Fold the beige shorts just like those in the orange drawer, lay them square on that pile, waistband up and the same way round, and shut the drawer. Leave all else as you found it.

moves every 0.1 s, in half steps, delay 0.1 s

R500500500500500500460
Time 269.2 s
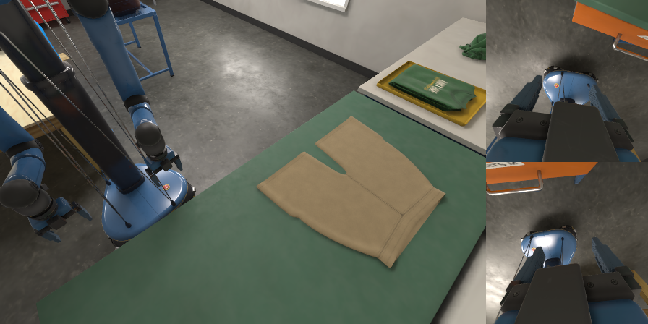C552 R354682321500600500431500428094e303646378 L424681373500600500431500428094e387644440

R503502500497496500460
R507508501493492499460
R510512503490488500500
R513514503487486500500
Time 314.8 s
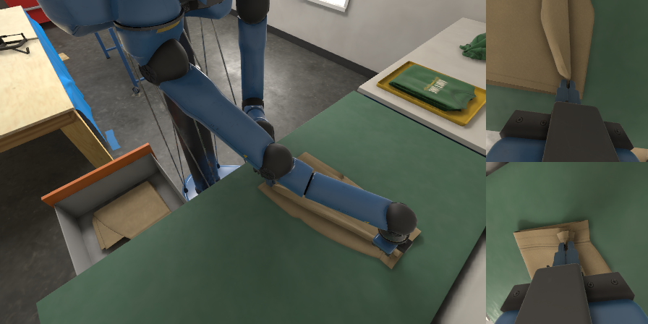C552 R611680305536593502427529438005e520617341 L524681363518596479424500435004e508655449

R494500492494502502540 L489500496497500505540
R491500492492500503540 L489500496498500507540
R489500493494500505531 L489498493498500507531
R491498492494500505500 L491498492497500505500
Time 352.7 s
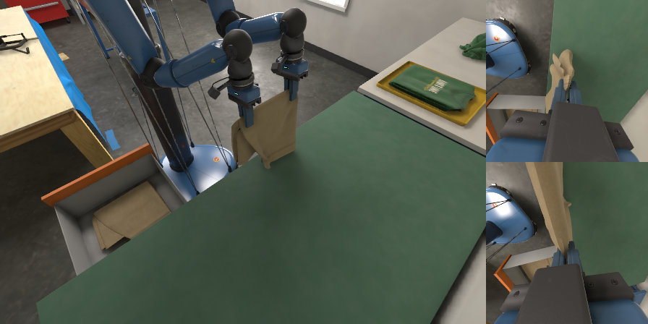C552 R497622388511599487564483425009e419596423 L535622421511599487564483425010e477587490

B445513500
B449512500
B455511501
B462509500
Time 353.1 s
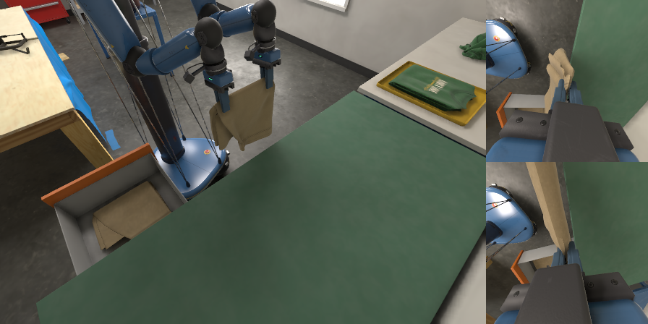C552 R479622405511599487564483425009e402596439 L517622438511598487564483425010e460587506

B470507500
B477505500
B486503500
B494501500
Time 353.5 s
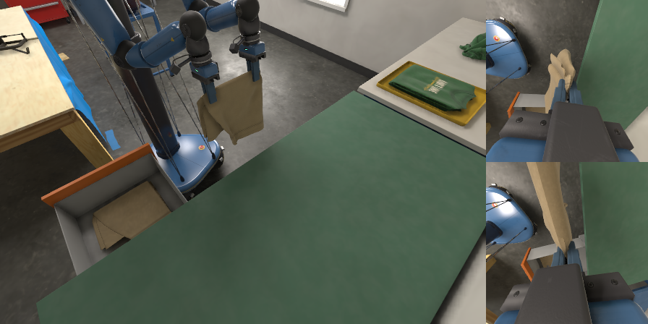C552 R469622414511599487564483425009e394596447 L508622447511598487564483425010e452587513

B498499500
B498495500
B497490500
B495485500
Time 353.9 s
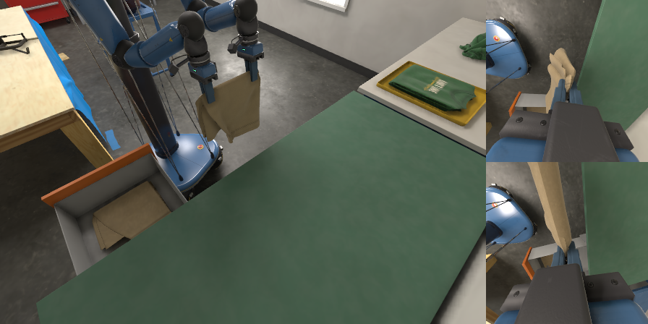C552 R469622413511599487564484425009e392596445 L507622446511599487564483425010e450587512

B492481500
B490477500
B489474500
B488470500
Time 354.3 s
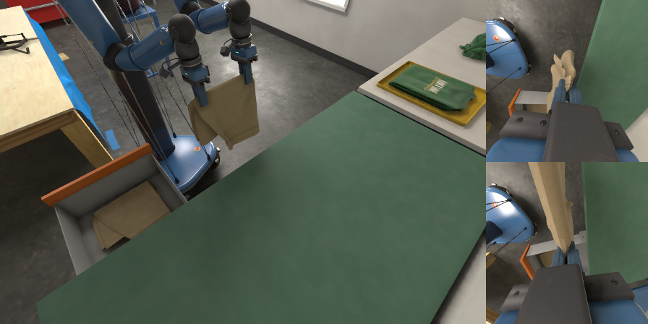C552 R460622407511599487564483425009e384596439 L499622440511599487564483425010e442587505

B487467500
B486464500
B485461500
B484458500
